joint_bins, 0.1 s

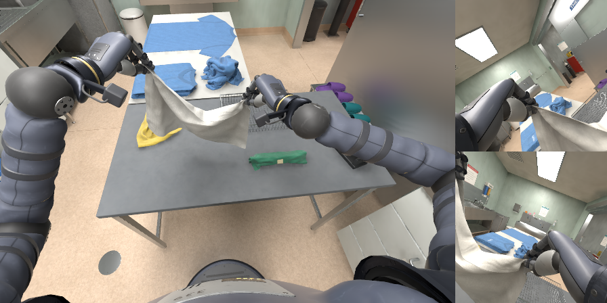R joints 50 52 -61 126 6 -51 79, 570 -111 1167, 54 37 -75, 79 7 61, 0, tips 15 38 125, 22 50 126, 4 49 126, -13 47 122, -27 49 109. L joints 37 33 -18 129 33 -67 25, 567 139 1280, 61 -30 -74, -69 27 -68, 0, tips 13 -43 124, 22 -50 126, 5 -51 125, -13 -47 122, -27 -49 110. Torso joints 830. Base. Head -6 54. Camera 123 -7 1532, 58 -6 -81, -10 -99 0

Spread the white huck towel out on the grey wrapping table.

123 126 128 125 126 134 131 0 128 128 128 128 128 128 128 128 128 128 128 128 128 128 128 136 128 126 124 139 129 122 1 128 128 128 128 128 128 128 128 128 128 128 128 128 128 128 128 128 128 128 128 128
